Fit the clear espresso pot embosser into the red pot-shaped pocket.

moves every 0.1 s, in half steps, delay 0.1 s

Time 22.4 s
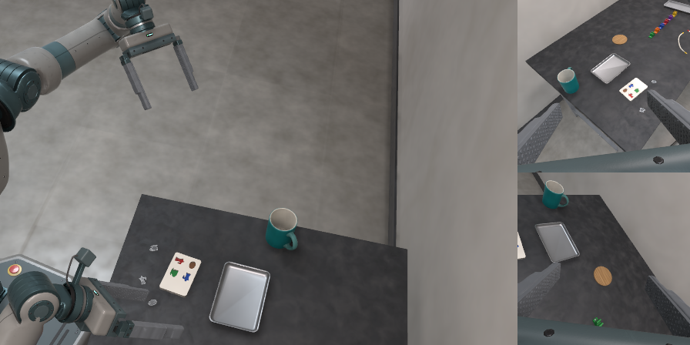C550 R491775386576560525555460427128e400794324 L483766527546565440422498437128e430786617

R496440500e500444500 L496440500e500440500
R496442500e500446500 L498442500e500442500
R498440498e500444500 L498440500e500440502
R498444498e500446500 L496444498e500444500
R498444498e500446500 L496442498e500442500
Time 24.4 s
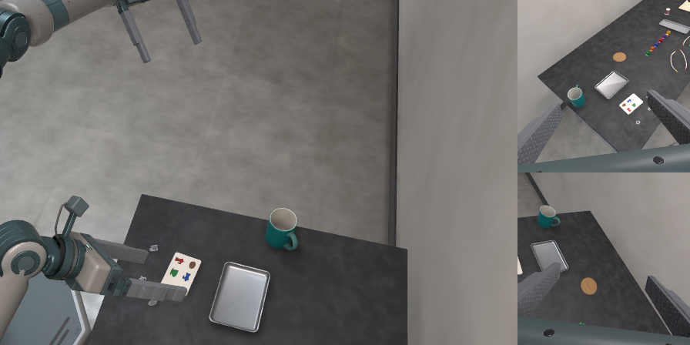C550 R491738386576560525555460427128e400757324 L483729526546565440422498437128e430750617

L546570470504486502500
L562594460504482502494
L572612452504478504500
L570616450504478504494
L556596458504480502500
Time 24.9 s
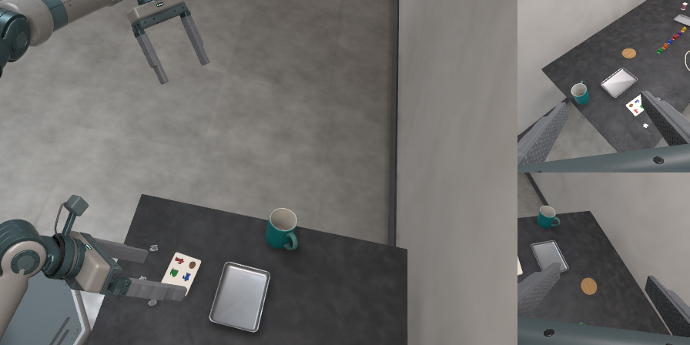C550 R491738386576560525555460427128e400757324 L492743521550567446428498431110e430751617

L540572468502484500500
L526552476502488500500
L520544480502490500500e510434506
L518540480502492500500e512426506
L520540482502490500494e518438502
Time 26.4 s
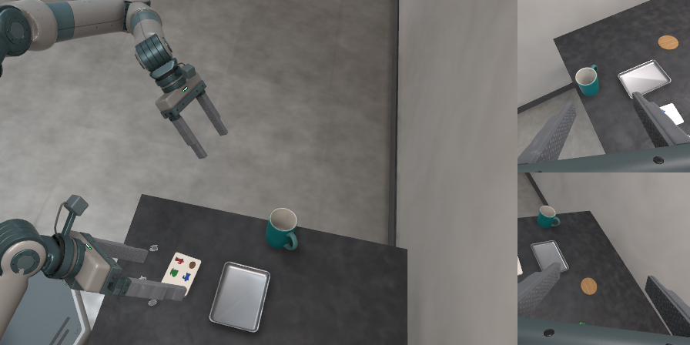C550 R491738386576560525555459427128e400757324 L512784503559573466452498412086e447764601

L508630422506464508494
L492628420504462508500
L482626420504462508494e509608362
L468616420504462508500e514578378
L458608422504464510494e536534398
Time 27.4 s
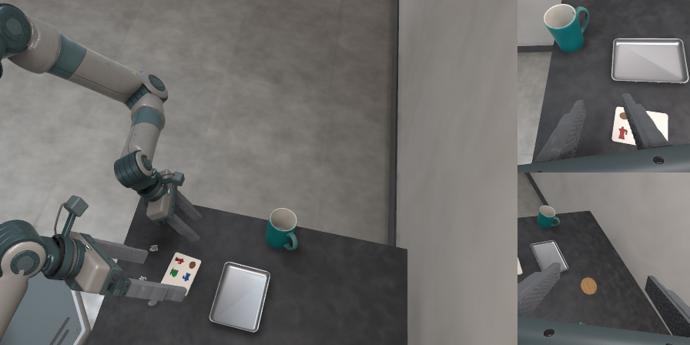C550 R491738386576560525555460427128e400757324 L503831471558581500501499400056e462793554

L382570424500466510500e515520372
L376562426498466510500e513514372
L372556427498468510500e525494368
L384544440498472508500e530476380
L404532454500478508500e530468398
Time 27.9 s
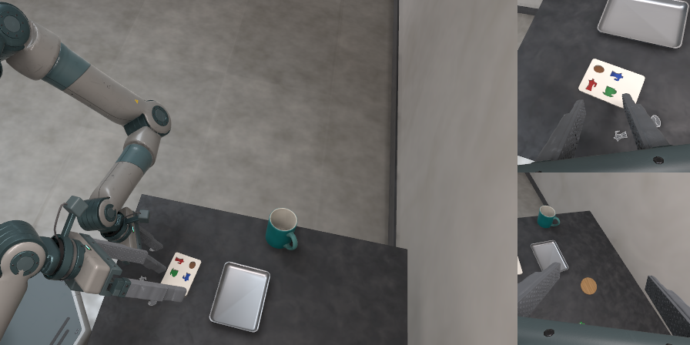C550 R491738386576560525555460427128e400757324 L481846456551585513525500403056e466795530

L436518474500486506500e522472432
L464508488
hold
hold
hold
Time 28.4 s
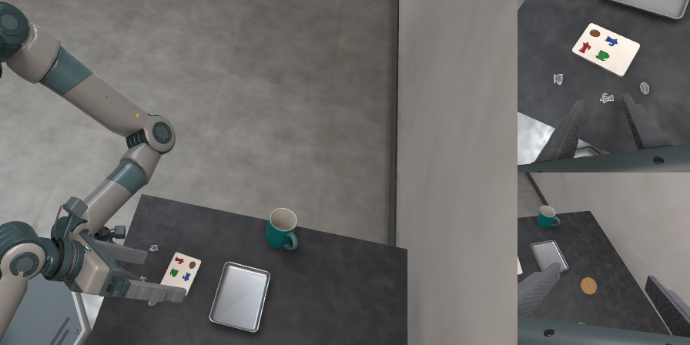C550 R491738386576560525555460427128e400757324 L468850450547586518534501406056e470791516

hold
hold
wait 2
L498496504
hold
hold
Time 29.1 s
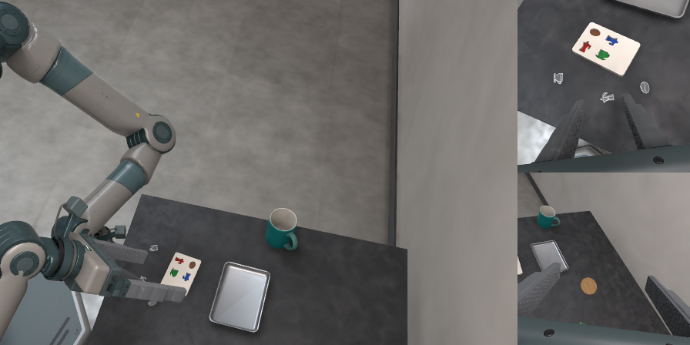C550 R491738386576560525555460427128e399757324 L468850450547587518534501406056e470791516

hold
L510508502500498500479e512484498
L520520504e522470498
L530532506e530460498
L532540506e528460498
L528538506e524468498
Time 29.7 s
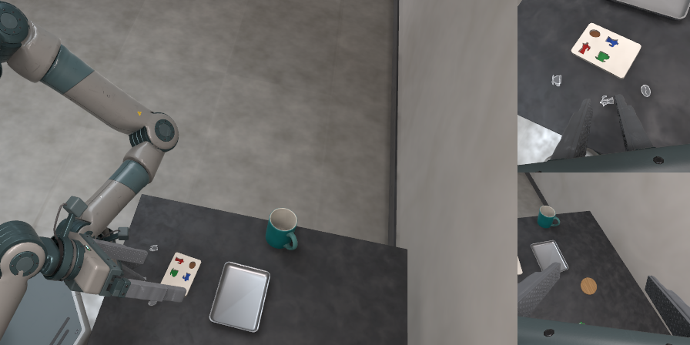C550 R491738386576560525555460427128e399757324 L470852450547586518535501406035e472788516

L518534504498500500500e516476496
L508524504e512482494
L502516502e510484492
L500508502e508488492
L500504502500498500500e504492494
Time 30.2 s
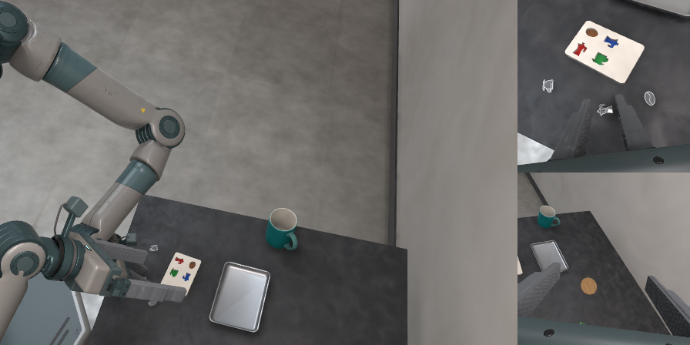C550 R491738386576560525555460427128e399757324 L474859451547586518535500406035e476783515

hold
hold
L498498502
hold
hold
L498498502500500500465
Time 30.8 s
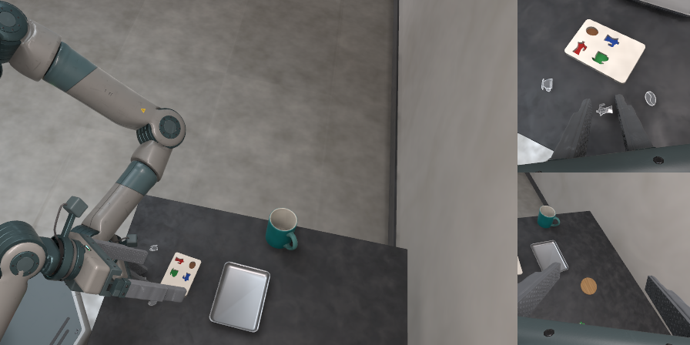C550 R491738386576560525555460427128e399757324 L474859451547586518536500407035e476782514

hold
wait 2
L500496502
L500486502498504500500e510486502
L502474504498510500500e520468504
L508464508498522502500e534444512
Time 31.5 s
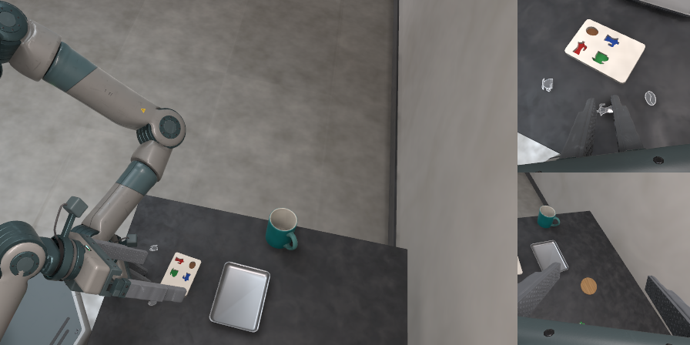C550 R491738386576560525555460427128e399757324 L474859451547586518536500407023e476782514

L512458512498534504500e540430530
L520458518500548508500
L524462522500560512500
L526468522500568512500
L526472524500570512500e528420592
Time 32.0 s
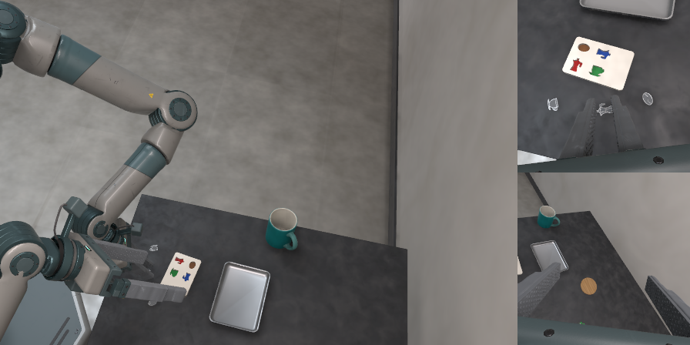C550 R491738386576560525555460427128e399757324 L477852453547588506512500401023e484769521

L524478522500572512500e520426598
L524480522502572512500e512432598
L524484522502572512500e506434592
L524486522502572510500e504430582
L522488522502574508500e502430572
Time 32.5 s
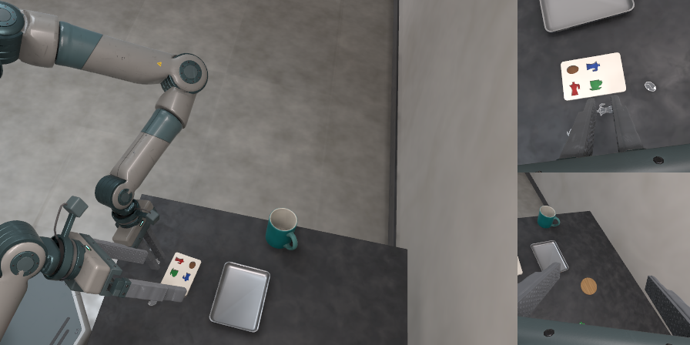C550 R491738386576560525555460427128e399757324 L482848457538592486464501407023e488755539

L522490522502574506500e502426564
L522492524502574502500e500430552
L522494524502574502500e498436548
L520496524500572500500e492454550
L520496524498574500500e488466550
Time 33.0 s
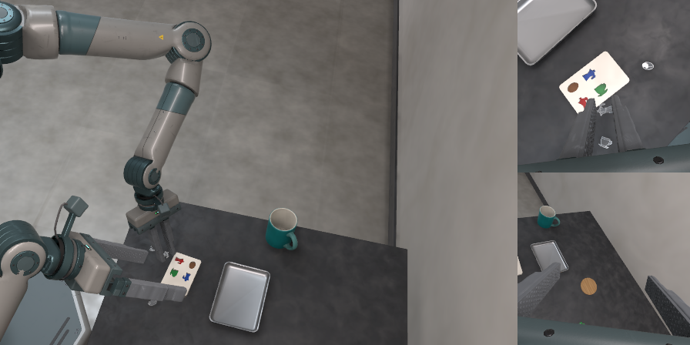C550 R491738386576560525555460427128e399757324 L487846462523593472423500436023e488741552

L518498526496574498500e488470546
L518500526492574498500e488474540
L516502524490570498500
L516504522488566498500
L516504520488560498500
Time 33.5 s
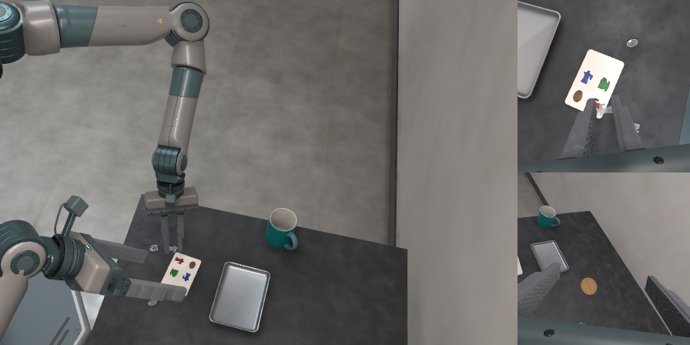C550 R491738386576560525555460427128e399757324 L491846466507592462402499481023e486735562

L516506518488552498500
L516506516488544498500e502494496
L512510512490540500500e492530514
L508518512490538502500e484560526
L504520508490534502500e484564522
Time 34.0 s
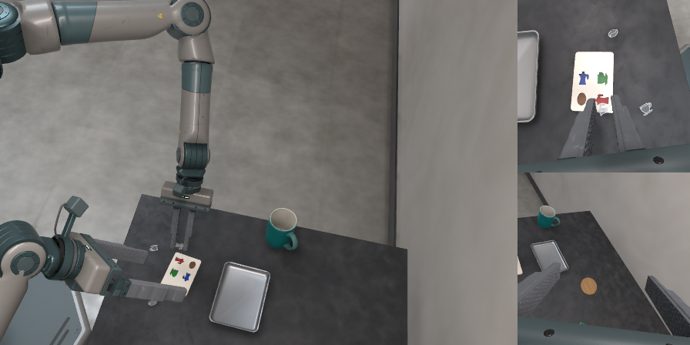C550 R491738386576560525555460427128e399757324 L495848470493589455401500516023e486730561

L500516506
L498508502494512500500
hold
hold
hold
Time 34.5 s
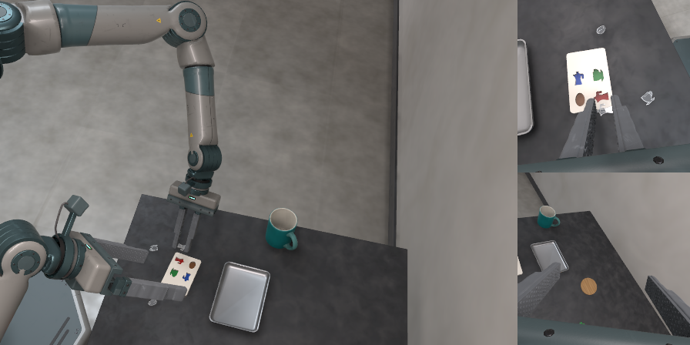C550 R491738386576560525555460427128e399757324 L495851471485586452405500531023e484738565

L496506486
L496514474
L494522464500498500500
L494524464
L494520474
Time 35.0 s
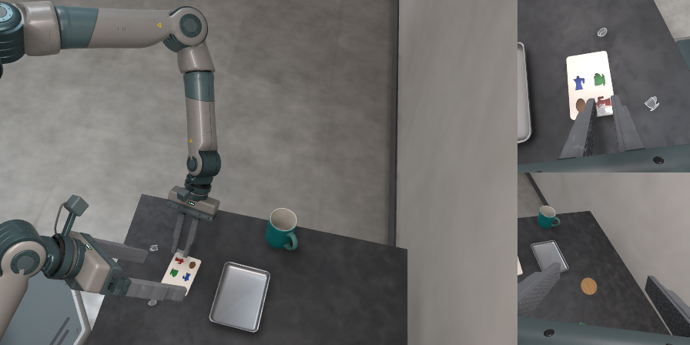C550 R491738386576560525555460427128e399757324 L495854467485586452405500530023e485740562

L496516484500498498500
L498512492
L498508498
hold
L498502500
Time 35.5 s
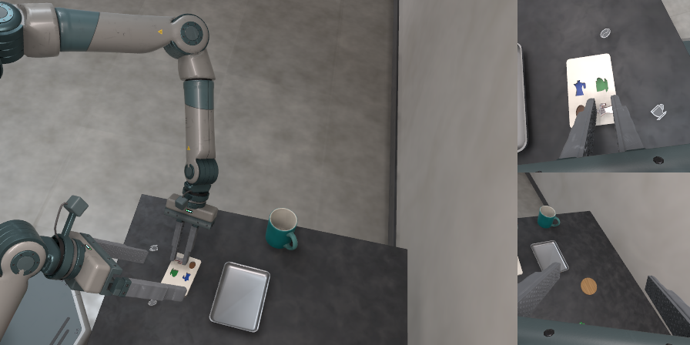C550 R491738386576560525555460427128e399757324 L495857465486586452404500529023e486742558

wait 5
L496498500
L496498498
hold
hold
hold
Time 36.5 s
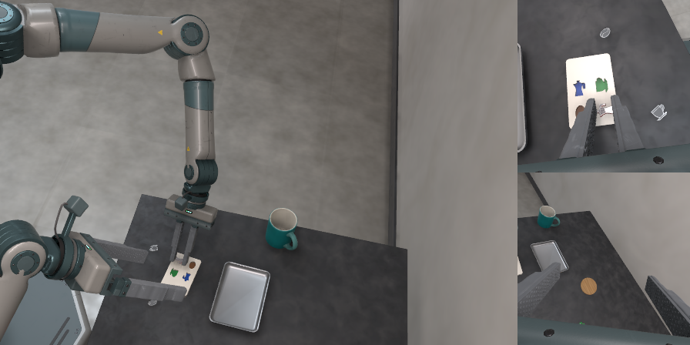C550 R491738386576560525555460427128e399757324 L495857464486586452404500529023e486742558

hold
L496498500500500500512
hold
hold
hold
L498490502500500500504
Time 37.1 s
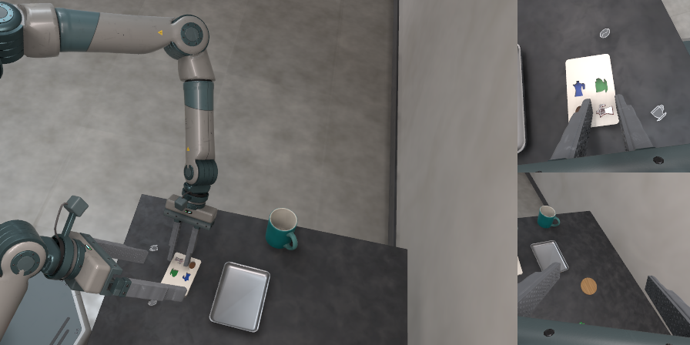C550 R491738386576560525555460427128e399757324 L494857464486586452404500529035e486742558

L500476502
L502450510500500500520
L506420522
L506404536500500500521e486444552
L510406542e482446556
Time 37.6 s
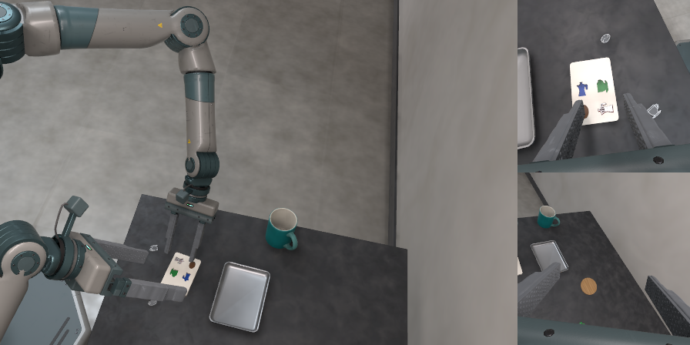C550 R491738386576560525555460427128e399757324 L495849466486586452404500529073e486738560

L506430536e484460544
L504458522
hold
hold
hold
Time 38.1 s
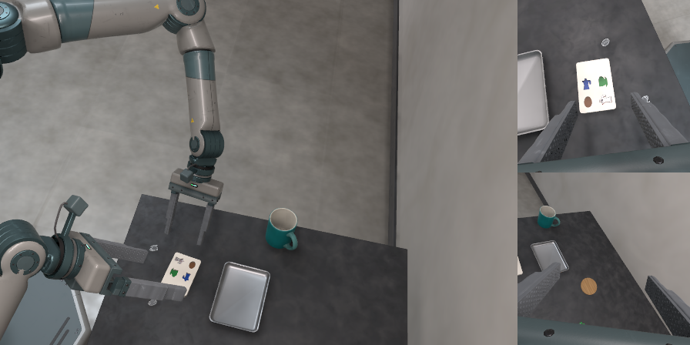C550 R491738386576560525555460427128e399757324 L497839471485586452404500529080e483730569

hold
hold
hold
hold
hold
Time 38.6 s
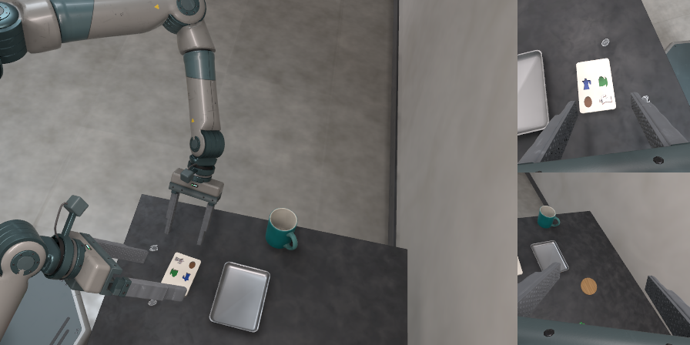C550 R491738386576560525555460427128e400757324 L497838471485586452404500529080e483730569

hold
hold
hold
hold
hold
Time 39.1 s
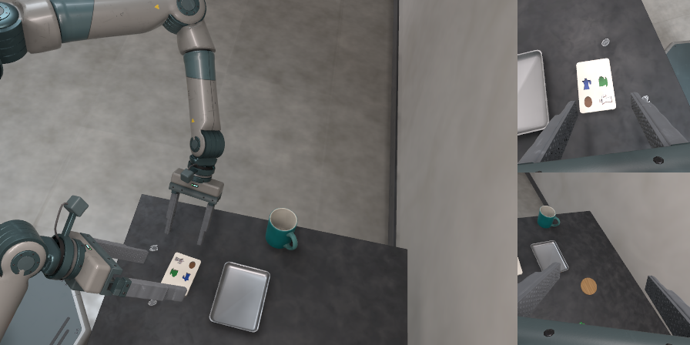C550 R491738386576560525555460427128e400757324 L497838471485586452404500529080e483730569

done
